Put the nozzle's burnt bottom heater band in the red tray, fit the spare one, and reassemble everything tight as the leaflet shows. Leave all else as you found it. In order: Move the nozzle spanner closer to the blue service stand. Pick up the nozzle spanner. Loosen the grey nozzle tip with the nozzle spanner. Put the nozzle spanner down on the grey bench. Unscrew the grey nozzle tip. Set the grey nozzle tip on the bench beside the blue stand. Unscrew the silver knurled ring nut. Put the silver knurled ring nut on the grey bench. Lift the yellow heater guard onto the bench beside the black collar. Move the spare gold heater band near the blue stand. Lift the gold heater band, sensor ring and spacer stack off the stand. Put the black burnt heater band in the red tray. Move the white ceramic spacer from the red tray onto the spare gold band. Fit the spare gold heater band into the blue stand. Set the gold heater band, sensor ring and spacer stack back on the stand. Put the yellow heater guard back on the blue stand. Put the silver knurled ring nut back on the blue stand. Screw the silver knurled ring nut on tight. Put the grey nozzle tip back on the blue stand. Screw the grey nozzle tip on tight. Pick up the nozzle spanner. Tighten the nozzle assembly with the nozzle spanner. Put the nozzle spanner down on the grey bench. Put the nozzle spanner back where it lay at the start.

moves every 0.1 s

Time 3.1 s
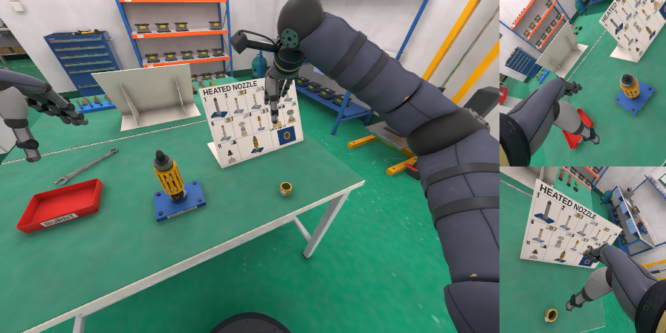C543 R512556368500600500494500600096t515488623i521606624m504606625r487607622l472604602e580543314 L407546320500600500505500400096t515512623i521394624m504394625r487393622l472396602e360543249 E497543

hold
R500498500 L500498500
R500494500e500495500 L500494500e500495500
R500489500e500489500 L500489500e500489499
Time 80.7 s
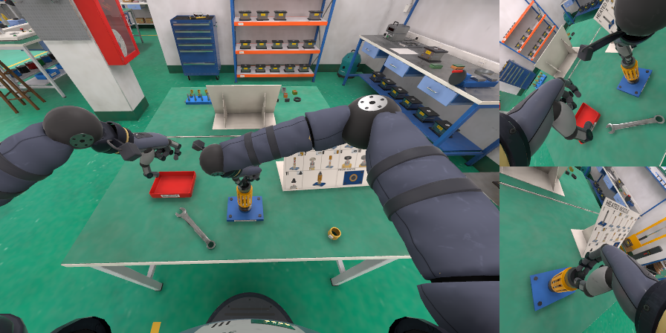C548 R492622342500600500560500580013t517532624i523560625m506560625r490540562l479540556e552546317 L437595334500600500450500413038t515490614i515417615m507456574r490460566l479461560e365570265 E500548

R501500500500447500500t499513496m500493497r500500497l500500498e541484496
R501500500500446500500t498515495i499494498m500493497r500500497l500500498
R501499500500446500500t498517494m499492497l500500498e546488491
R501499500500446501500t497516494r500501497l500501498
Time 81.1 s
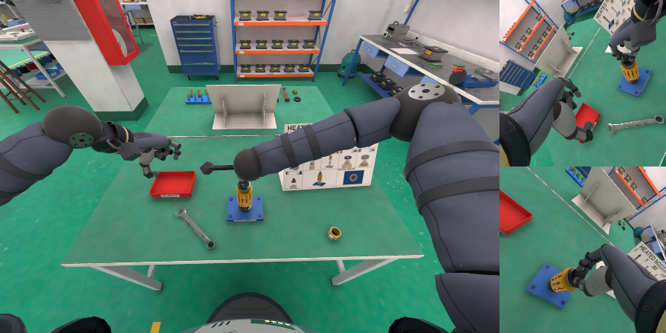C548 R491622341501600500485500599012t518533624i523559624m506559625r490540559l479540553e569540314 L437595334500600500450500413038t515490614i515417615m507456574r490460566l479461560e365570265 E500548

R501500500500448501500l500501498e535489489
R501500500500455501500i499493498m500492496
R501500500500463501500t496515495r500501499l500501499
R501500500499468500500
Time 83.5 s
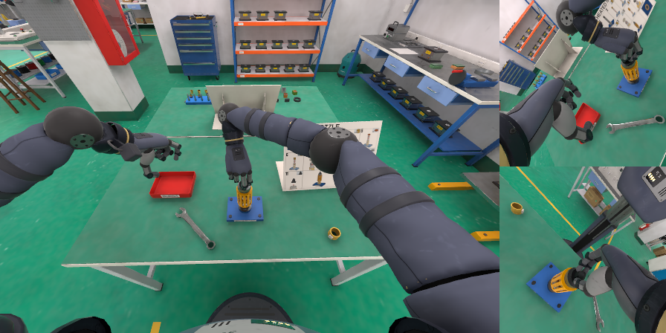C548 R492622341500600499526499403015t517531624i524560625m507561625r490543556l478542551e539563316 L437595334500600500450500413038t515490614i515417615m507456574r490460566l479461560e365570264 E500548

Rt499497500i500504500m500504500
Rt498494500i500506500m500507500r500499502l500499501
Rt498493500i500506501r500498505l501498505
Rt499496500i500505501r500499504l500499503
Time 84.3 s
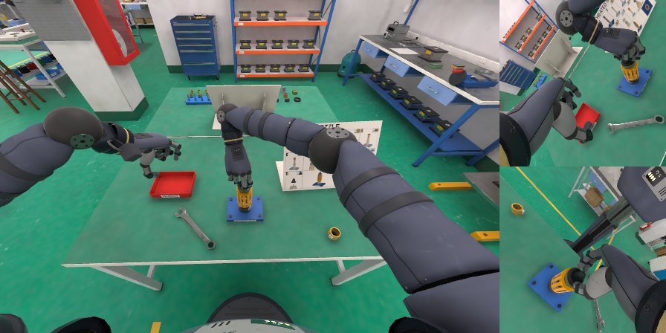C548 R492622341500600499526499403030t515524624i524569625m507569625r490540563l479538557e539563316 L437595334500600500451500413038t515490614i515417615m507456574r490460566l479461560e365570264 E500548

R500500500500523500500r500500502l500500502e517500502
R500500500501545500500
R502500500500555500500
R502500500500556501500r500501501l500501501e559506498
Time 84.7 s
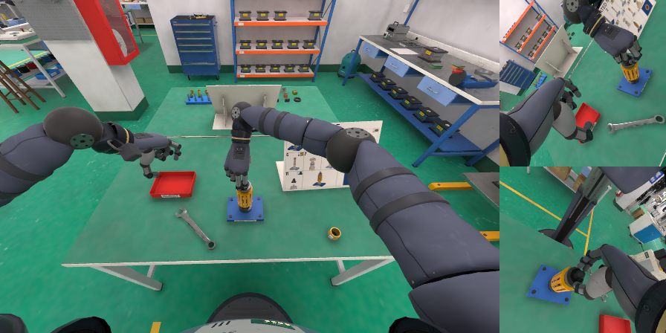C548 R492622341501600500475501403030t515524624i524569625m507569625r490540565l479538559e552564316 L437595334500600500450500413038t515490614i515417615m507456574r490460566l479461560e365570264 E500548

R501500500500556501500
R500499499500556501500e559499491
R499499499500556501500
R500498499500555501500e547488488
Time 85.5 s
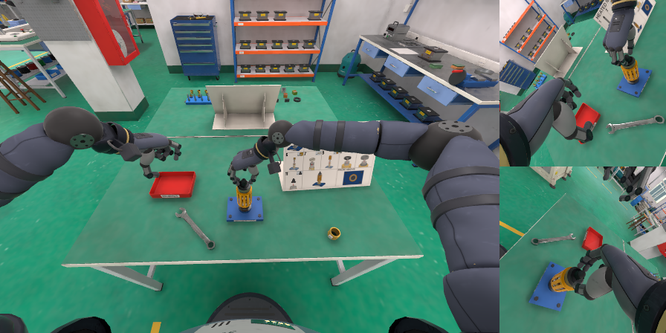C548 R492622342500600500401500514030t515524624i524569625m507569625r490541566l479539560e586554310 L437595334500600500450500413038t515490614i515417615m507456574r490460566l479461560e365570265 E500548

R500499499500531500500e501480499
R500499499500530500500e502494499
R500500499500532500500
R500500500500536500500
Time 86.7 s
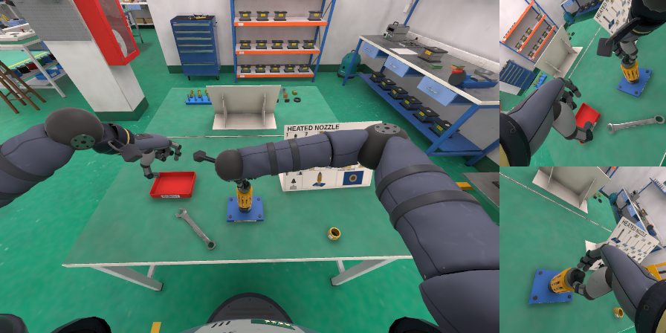C548 R492622342499600501546500589030t515524624i524569625m507569625r490541566l479539560e560561317 L437596334500600500451500413038t515490614i515417615m507456574r490460566l479461560e365570264 E500548

R500501499499556499500e449481502
R500499499499543499500e462484500
R500498499499522499500
hold
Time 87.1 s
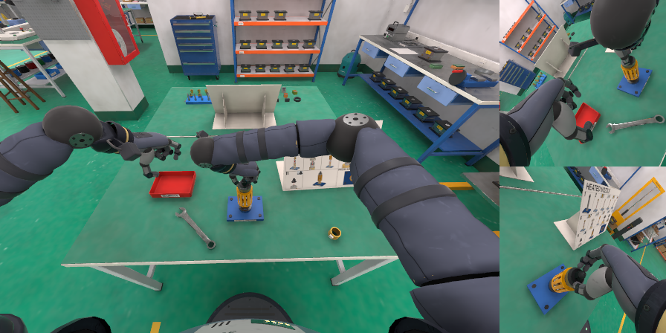C548 R492621341500600501588500547030t515524624i524569625m507569625r490541566l479539560e546556317 L437595334500600500451500413038t515490614i515417615m507456574r490460566l479461560e365570265 E500548

hold
Rt500504500i500495500m500496500
hold
Ri500495500m500495500
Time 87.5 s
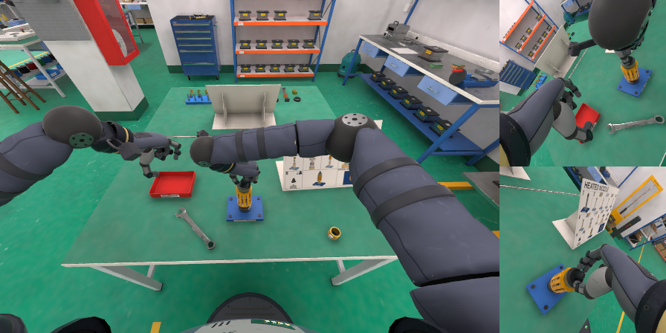C548 R492621341500600500588500547024t515527624i524565626m507566625r490541566l479539560e545556317 L437595334500600500451500413038t515490614i515417615m507456574r490460566l479461560e365570265 E500548

Rt500503500i500494500m500495500
Rt500503500i500495500m500495500
Ri500494499m500495500
Rt500503500i500500499m500495500
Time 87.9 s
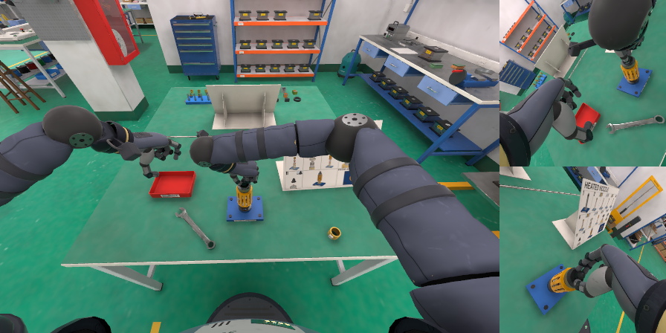C548 R492621341500600500588500547016t515529624i524560626m507561625r490541566l479539560e545556317 L437595334500600500450500413038t515490614i515417615m507456574r490460566l479461560e365570265 E500548

Ri499497499m499499499
Rt501510497i499494498m499496497r500500498l500500498
Rt501513496i499491498m499494497r500500497l501500497
R500500500500488500500r500500497
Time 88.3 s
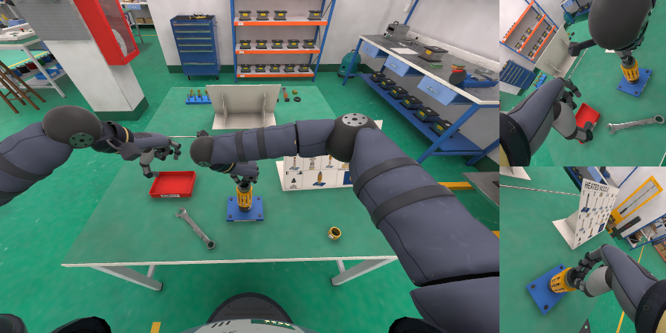C548 R492621341500600500588500547014t515532624i524560625m506560625r490541564l479539558e546556317 L437595334500600500451500413038t515490614i515417615m507456574r490460566l479461560e365570265 E500548

R500500500500466500500m500494498r500500497l501501497
R500500500500450500500i498493498r500500497e533482501
R501500500500444501500t500512496m500493497r500500497l500500498
R501500499500444501500t499514495i498493497m500493497r500500497l500500498e545482496
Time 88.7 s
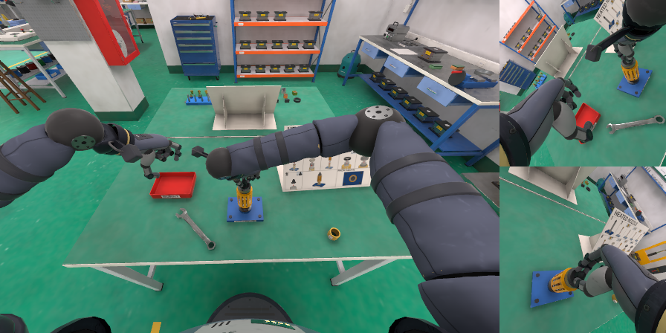C548 R491623342500600500543500590012t517532624i524557625m506559625r490541561l479540555e558552317 L437596334500600501450501413038t515490614i515417615m507456574r490460566l479461560e365570264 E500548

R501500499500444500500t499516495i498492497m500493497l500500498
R501500500500444500500t498517495i498491497m500492497r500501497l500501498e546488490
R501500500500444501500l500501498
R502500499500448501500t497517494e535489488
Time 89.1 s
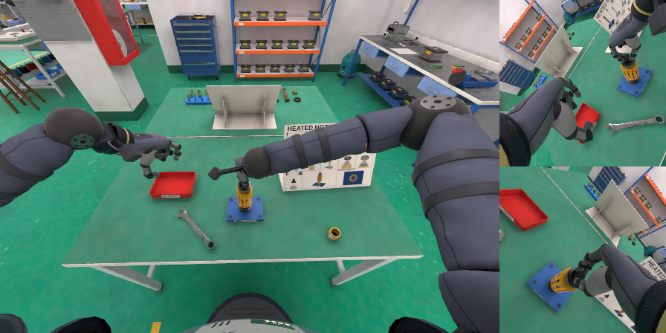C548 R491622341501600500463500593011t517533624i523558625m506559625r490541557l479541552e576545313 L437596334500600500450500413038t515490614i515417615m507456574r490460566l479461560e365570264 E500548

R502500500500455501500r499501499l500501499
R501501500499461500500e507479494
R501500500499466500500e497474496
R501500501500472501500t497515494r500501499
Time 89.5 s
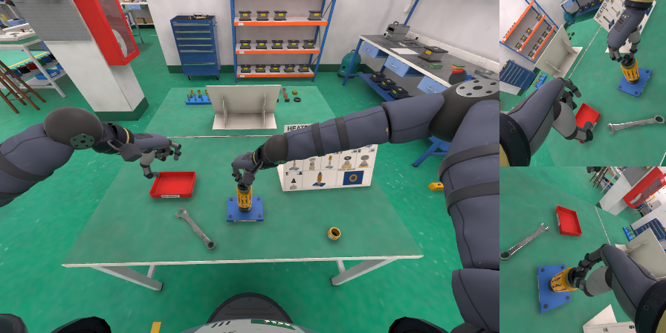C548 R491622341501600500417501556011t517533624i524558626m506560625r490542557l478542551e581537310 L437595334500600500451500413038t515490614i515417615m507456574r490460566l479461560e365570264 E500548

R501500501500476501500e503501499
R501500501500477500500e511525501
R501500502499477500500e515541501
R501500502499473500500e511551501
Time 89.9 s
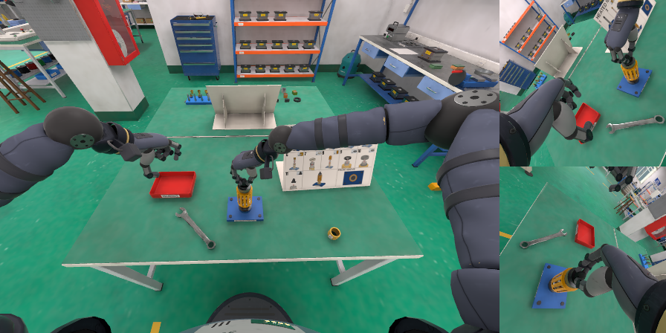C548 R491622341500600500403500524011t516532623i523557625m506560625r490543556l478542551e584544311 L437595334500600501451500413038t515490614i515417615m507456574r490460566l479461560e365570265 E500548

R501500501500466500500e502556501
R501500501500460500500e489550503
R501500502500454500500
R501500502500448500500
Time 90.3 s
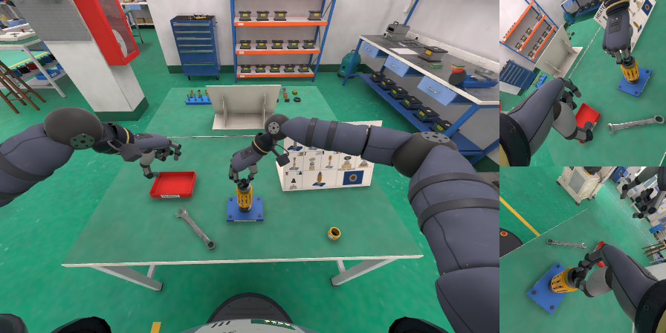C548 R491622341500600500405500468011t516533623i523557625m506560625r490543556l478542551e580564312 L437595334500600500451500413038t515490614i515417615m507456574r490460566l479461560e365570265 E500548

R500500501500445500500
R500500501500443500500e442500512
R500500501500443499500
R499500501500443498500
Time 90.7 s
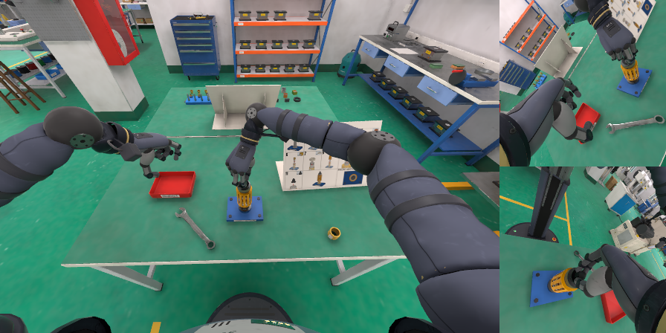C548 R492622341499600500459499409011t516533623i523557625m506560625r490543556l478542551e558565316 L437595334500600500451500413038t515490614i515417615m507456574r490460566l479461560e365570265 E500548

R499500501500443498500t497516495i499492497m499491496e440491499
R499500500500445499500t497514496i499493498m500492497
R498500500500462499500t499506499i499497499m500497499
Rt500500499i499501500m500501500
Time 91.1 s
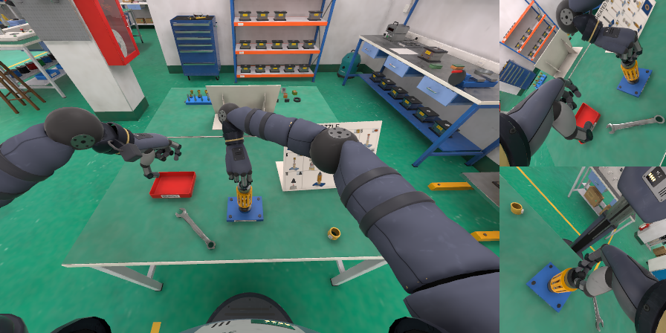C548 R492622342499600499529499404012t516532624i524557626m506560625r490543556l478542551e539563316 L437596334500600500450500413038t515490614i515417615m507456574r490460566l479461560e365570265 E500548

R499500500501496499500t500499500i500502500m500502500 L500500500
Rt499497500i500503500m500503500
Rt499496500i500504500m500504500
Rt499492500i500510500m500508500r500500503l501498502
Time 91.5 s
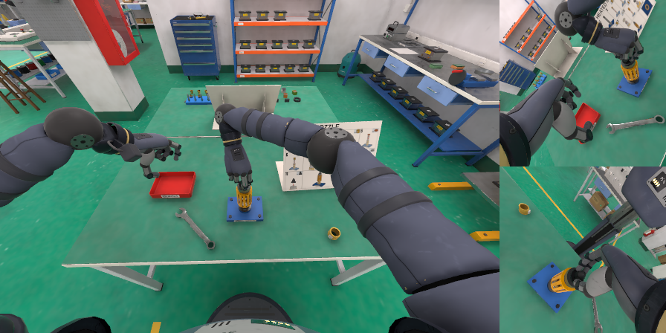C548 R491622341500600499533499405019t516529624i524561626m506563625r490543556l478542551e538563315 L437596334500600500450500413038t515490614i515417615m507456574r490460566l479461560e365570264 E500548

Rt499495500m500506500r500499504l501498503
Rt499498501r500498507l500498505
Ri500501500l500499504
Rr500501503
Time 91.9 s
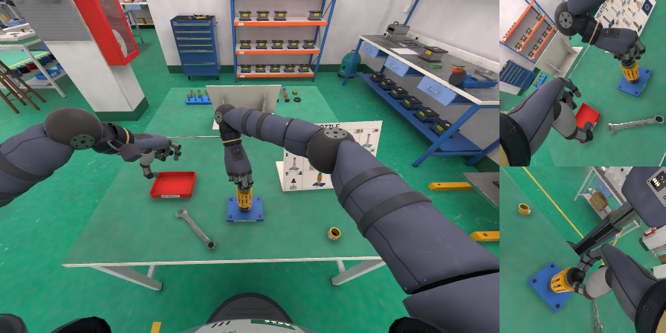C548 R491622341500600500533500405030t515524624i524570626m506569625r490541563l478539556e538563315 L437596334500600500451500413038t515490614i515417615m507456574r490460566l479461560e365570264 E500548

Rr500500502l501500502
Rr500500502
Rr500499502l500500502
hold
R501500500500502500500
R501500500500519500500
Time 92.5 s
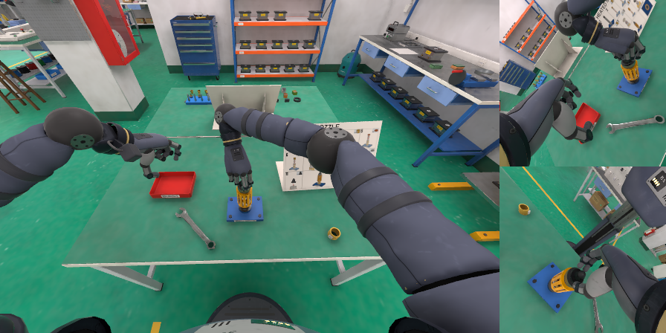C548 R492622342500600500532500405030t515524625i524569626m506569625r490540566l478539559e538563315 L437596334500600500451500413038t515490614i515417615m507456574r490460566l479461560e365570264 E500548

R500500500500540500500e530504503
R501500500500552500500
R502500500500556500500e556507500
R501500499500557501500
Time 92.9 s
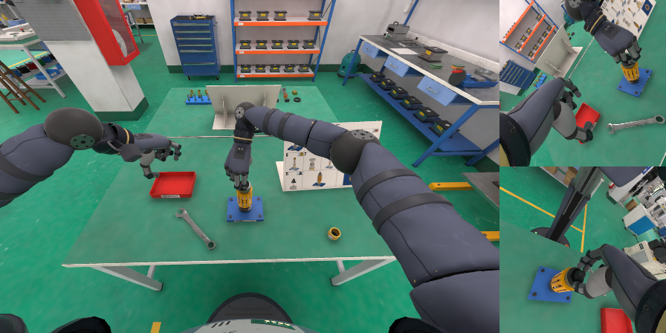C548 R492622342501600500465501406030t515524625i524569626m506569625r490540566l478539559e555565316 L437596334500600500450500413038t515490614i515417615m507456574r490460566l479461560e365570264 E500548

R500499499500557501500e560503493
R500499499500556501500
R500499500500556501500e552493487
R500499499500551502500e541482489
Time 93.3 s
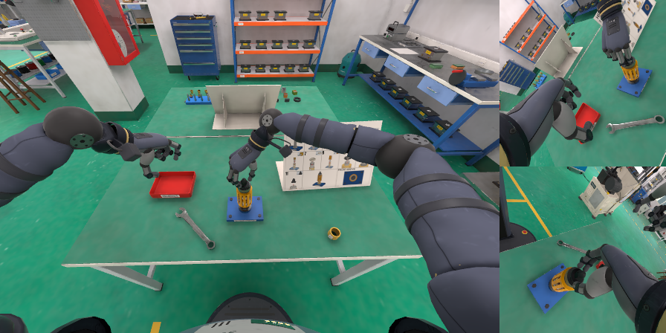C548 R492622342501600500407501462030t515525625i524569626m506569625r490540566l478539559e578565312 L437595334500600500450500413038t515490614i515417615m507456574r490460566l479461560e365570264 E500548

R500499499501544502500
R500500499501539501500e519471494 L500500500
R500500500500535500500
R500500499500533500500
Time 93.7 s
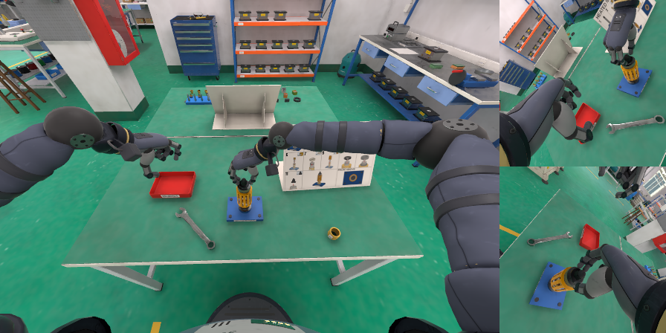C548 R492622342500600500402500521030t515525625i524569626m506569625r490540566l478539559e586553310 L437595334500600500450500413038t515490614i515417615m507456574r490460566l479461560e365570265 E500548

R500500499500532501500e504493498
R499499499500532501500e503508499
R500500500500535500500
R500499501500538500500
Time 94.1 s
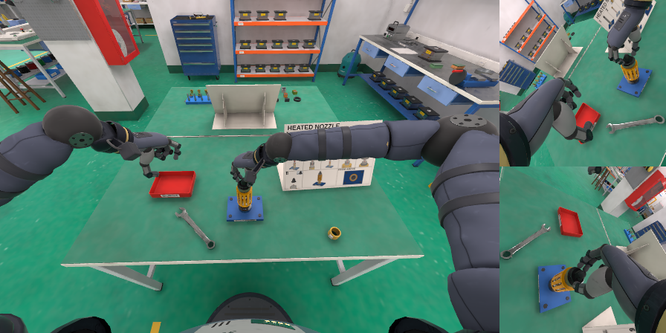C548 R492621341500600500423500564030t515525625i524569626m506569625r490540566l478539559e587552310 L437595334500600500451500413038t515490614i515417615m507456574r490460566l479461560e365570265 E500548

R499500501500542500500
R499500500500549500500e471510511
R499500500500554500500 Le499496499
R499500501501556499500
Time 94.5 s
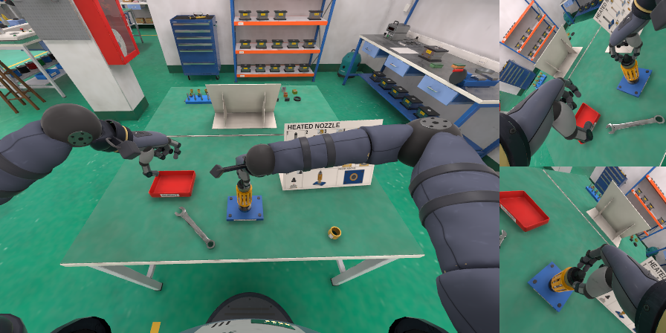C548 R492621341499600500481500598030t515525625i524569626m506569625r490540566l478539559e577556314 L437594334500600500450500413038t515490614i515417615m507456574r490460566l479461560e365570265 E500548

R499500500500557499500
R500501498500557499500
R500500499499556499500e451503504
R500501499499556499500e449481503
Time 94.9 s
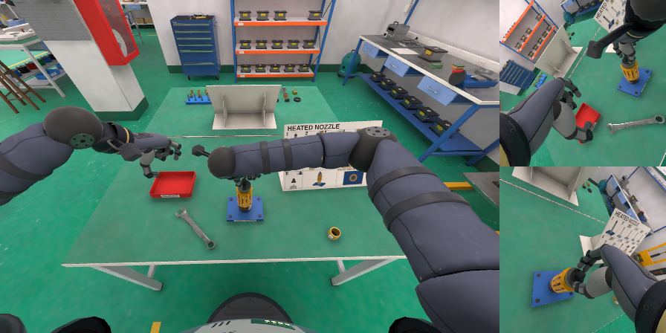C548 R491622341499600500559500580030t515525625i524569626m506569625r490540566l478539559e557563317 L437595334500600500450500413038t515490614i515417615m507456574r490460566l479461560e365570264 E500548

R500500500500546498500e458475501
R500499499500524498500
R500499499499507500500
R502500499499501500500
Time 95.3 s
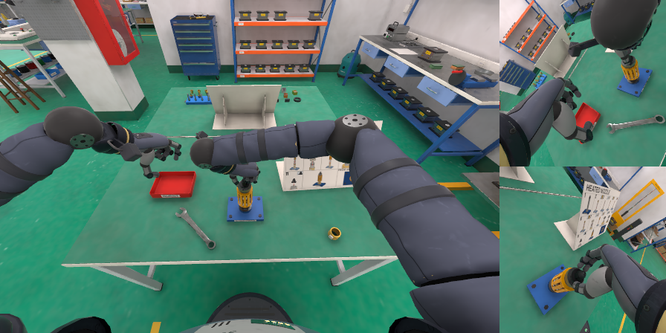C548 R492622341500600501587499549030t515525625i524569626m506569625r490540566l478539559e546556317 L437595334500600500450500413038t515490614i515417615m507456574r490460566l479461560e365570264 E500548

R502500500t500506500i500494500m500495500
hold
Rt500506500i500494500m500495500
Rt500505500i500494500m500495500
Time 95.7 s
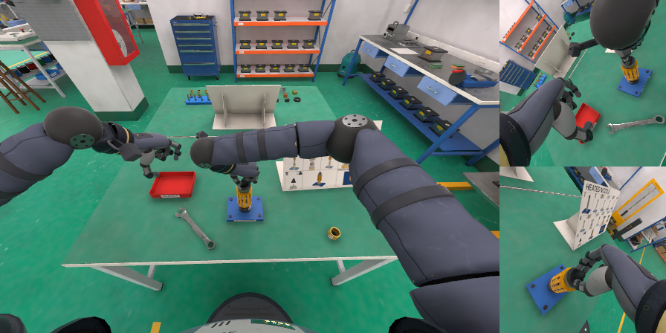C548 R492622341501600500587499549019t515530625i524563626m506564625r490540566l478539559e546556317 L437595334500600500451500413038t515490614i515417615m507456574r490460566l479461560e365570264 E500548

Rt500505500i500494500m500495500
Rt500501500i500498500m500495500
Rt500508497i499496498m500498498
Rt501516495i498493497m500495497r500500498l501501498
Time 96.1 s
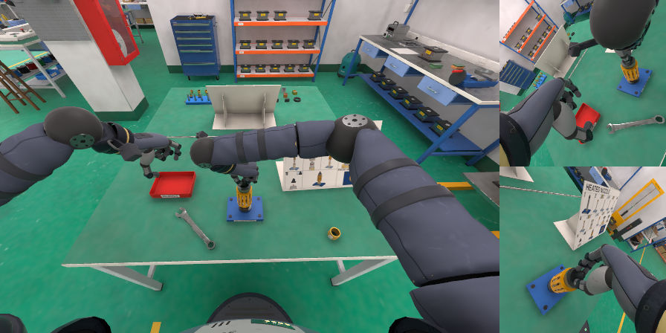C548 R492622341501600500587499549015t515531625i524561626m506561626r490540566l478539559e546556317 L437595334500600500450500413038t515490614i515417615m507456574r490460566l479461560e364570264 E500548

Rt502520493i498491496m499494496r500500497
Ri498491497m499493497l501501497
R501499500500490500500i498490497m500492497r500500497
R501499500500468500500r500500497l500500498e520487502
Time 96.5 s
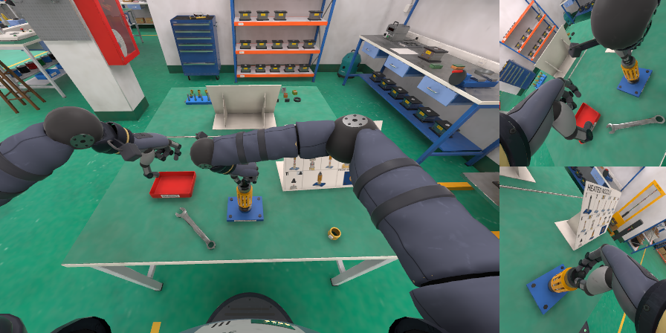C548 R492622341501600500584499554012t515533624i524560625m506561625r490540562l479540556e547556317 L437595334500600500451500413038t515490614i515417615m507456574r490460566l479461560e365570264 E500548

R501499500500451501500t502518494m500492497l500500498
R502499500500445501500t500520493r500500497l500500498e541480498
R502499500500444500500l500501498 Le501504501
R501499500500443500500r500501497l500501498
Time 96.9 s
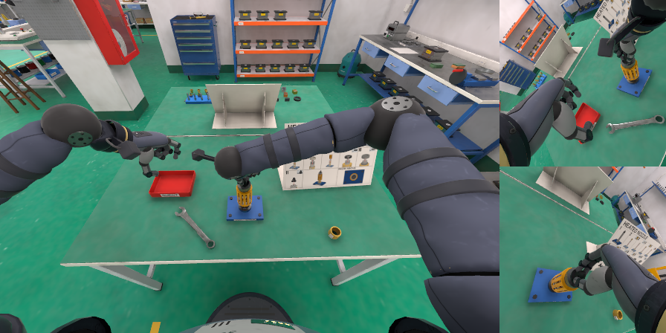C548 R491621342500600500524500597011t518533624i523559625m506560625r490540559l479540553e562547316 L437594334500600500451500413038t515490614i515417615m507456574r490460566l479461560e365570265 E500548

R501500500500443500500t498520493l500501498
R502499500500443501500e547492487
R502499501500447501500t497519493r500501499l500501499
R501500501500456501500e521488491
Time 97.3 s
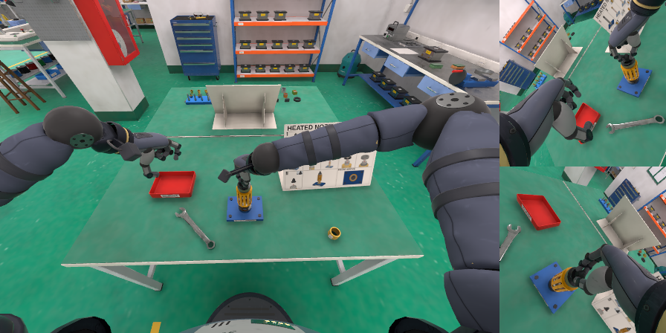C548 R491621341500600500446500584011t518534624i523559625m506560625r490541557l478542552e580543312 L437595334500600500450500413038t515490614i515417615m507456574r490460566l479461560e365570265 E500548

R501500501500463501500e507478494
R501500500500467500500m500492496r499501499
R501500501500471500500
R500499502500474501500e500501500
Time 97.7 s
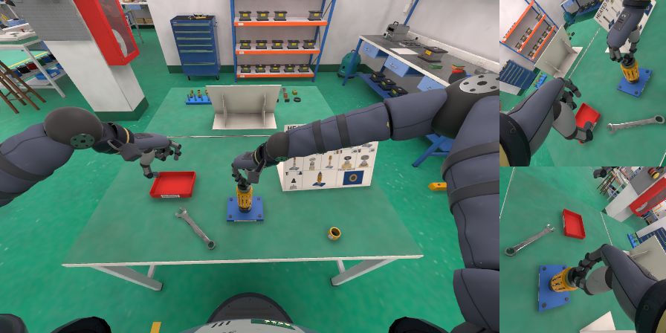C548 R492622341501600500412501548011t517534624i523559625m506561625r490543556l478542551e581535310 L437595334500600500450500413038t515490614i515417615m507456574r490460566l479461560e365570265 E500548

R500499502500476501500e510524501
R500499502500476501500e514539501
R500499502500473500500t497519493e511551501
R499499502500466500500e502558501
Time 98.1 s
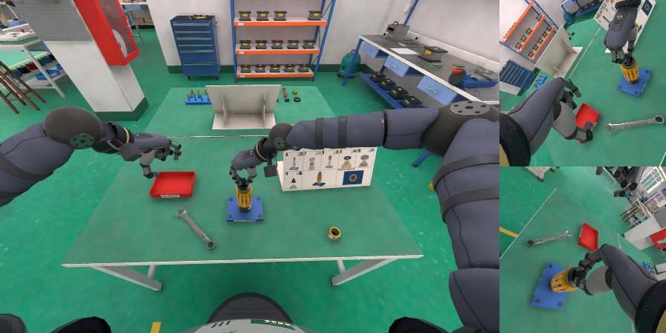C548 R491622341500600500401500513011t517534624i523559625m506561625r490543556l478542551e585550311 L437595334500600500451500413038t515490614i515417615m507456574r490460566l479461560e364570265 E500548

R500499502499461501500e489553503
R500500502499454501500
R499500501500448500500t496518493
R499500501500444500500
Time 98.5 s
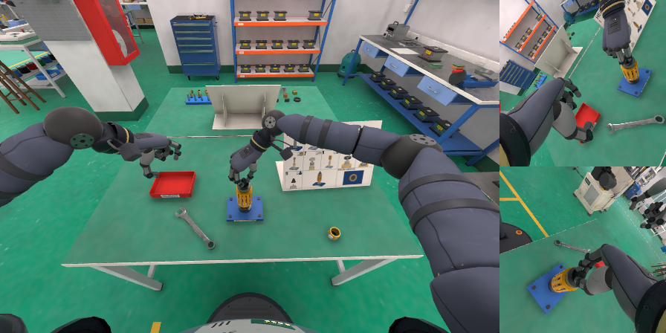C548 R492622341500600500414500450011t516534624i523559625m506561625r490543556l478542551e576565313 L437595334500600500451500413038t515490614i515417615m507456574r490460566l479461560e365570265 E500548

R499499501499443500500e440500512
R498499500499443499500
R498500500500444499500
R498499499500444499500e443490500
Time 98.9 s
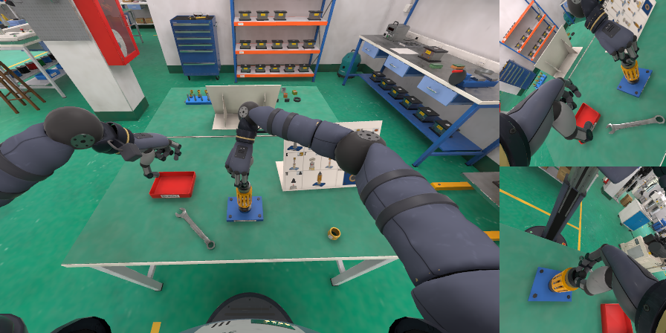C548 R492622342500600500478500402011t515534624i523559625m506561625r490543556l478542551e552565316 L437595334500600500451500413038t515490614i515417615m507456574r490460566l479461560e365570264 E500548

R498499499500444499500t497516494i499493497m500491497
R498499499500459499500t499508498i500497499m500496499
R499499499500482499500t501500500i500501500m500501500
Rt500499500i500502500m500502500
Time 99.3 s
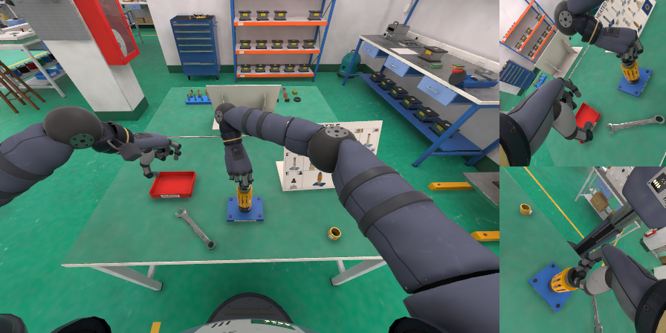C548 R492621342500600500534500406013t516533625i524559625m506562625r490543556l478542551e539562315 L437595334500600500450500413038t515490614i515417615m507456574r490460566l479461560e365570265 E500548

Rt499498500i499503500m500503500
Rt499497500i499504500m500504500
Rt499492499i500508500m500507500r500498502l500499501
Rm500504500r500498506l501498505
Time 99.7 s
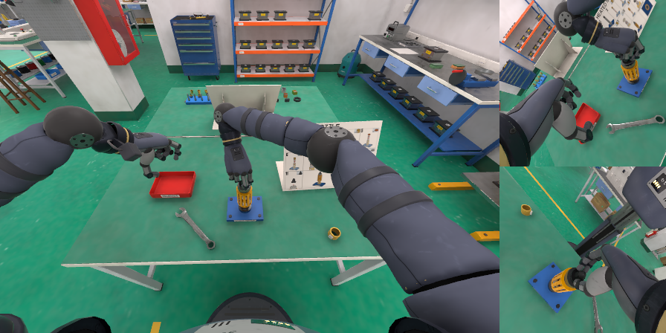C548 R492621342500600500534500406022t515529624i523564625m506567625r490542556l478542551e538562315 L437595334500600500450500413038t515490614i515417615m507456574r490460566l479461560e365570265 E500548

R500500499t500496500m500502500r500500505l500499503
Ri500502500r500500503l501498505
Rr500500502l501499504
Rr500500502l501499503
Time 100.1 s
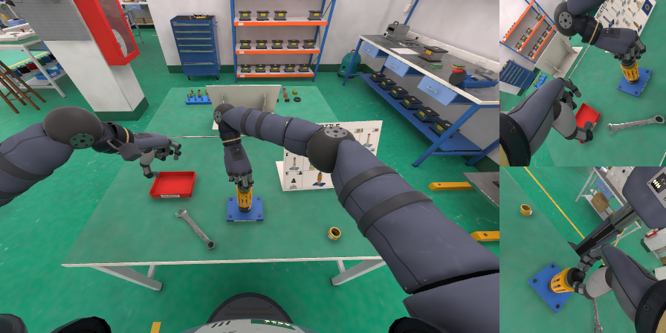C548 R491621341500600500534500406030t515524624i523569625m506569625r490541562l479539557e538562315 L437595334500600500451500413038t515490614i515417615m507456574r490460566l479461560e365570265 E500548

Rr500500502l500500502
Rr500500502
Rr500500502
hold
R500500500500515500500r500499501
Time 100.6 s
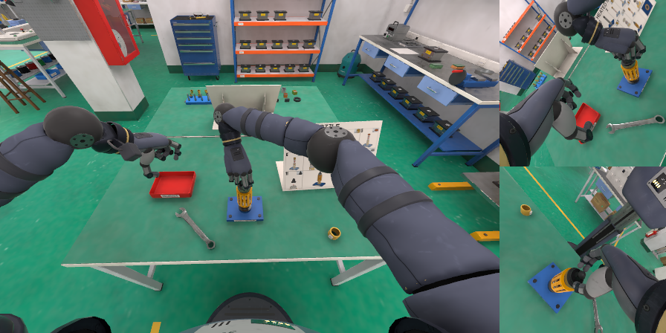C548 R491621341501600500532500405030t515524624i523569625m506569625r490541565l478539559e538562315 L437595334500600500451500413038t515490614i515417615m507456574r490460566l479461560e365570265 E500548

R500500500500538500500r500499501e528505502
R501500500500552501500
R502500501500555501500e552506502
R502500500500555501500
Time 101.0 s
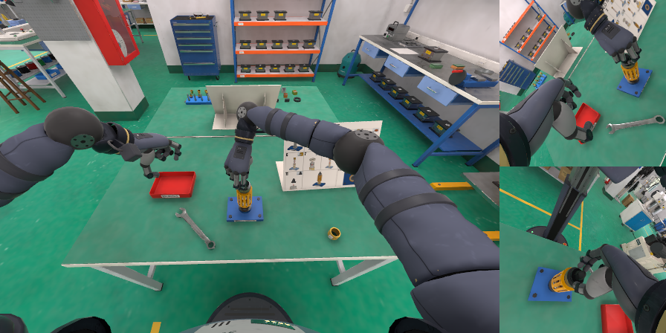C548 R491622342501600500460500408030t515524624i523569625m506569625r490540566l478539559e553565316 L437595334500600500450500413038t515490614i515417615m507456574r490460566l479461560e365570264 E500548

R501499500500555501500e559503494
R500499499500556501500
R500499499500556501500
R500499499500552501500e544487488
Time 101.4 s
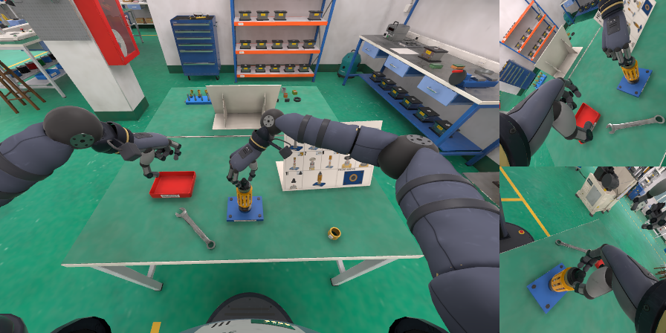C548 R492622342501600500406501466030t515524624i523569625m506569625r490540566l478539559e577565313 L437595334500600500450500413038t515490614i515417615m507456574r490460566l479461560e365570265 E500548

R500499500500548501500e531466492
R499499500501543501500e517449496 Le500500500
R499500499501535501500e505448497
R500500499500528501500
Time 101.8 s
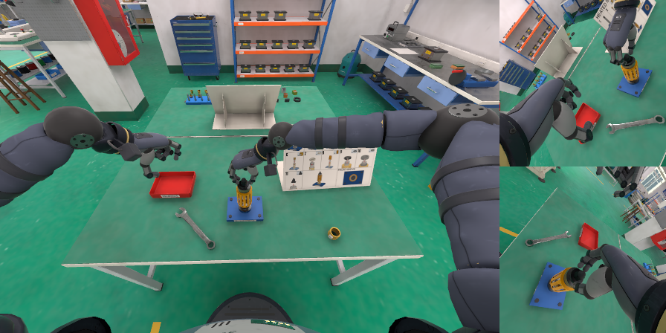C548 R492622342500600500403500522030t515524624i523569625m506569625r490540566l478539559e585548310 L437595334500600500450500413038t515490614i515417615m507456574r490460566l479461560e365570265 E500548

R500500500500525501500e490464499
R501499500500524500500e486465499
R501499498499525500500
R499500498499527500500
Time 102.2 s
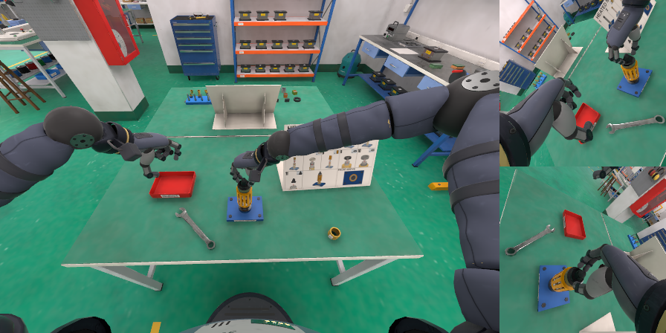C548 R492622341500600499417500556030t515524624i523569625m506569625r490540566l478539559e581535310 L437595334500600500450500413038t515490614i515417615m507456574r490460566l479461560e365570265 E500548

R499500500500529500500
R500500501501530500500
R500500501501538500500e488513507
R500500501500548500500
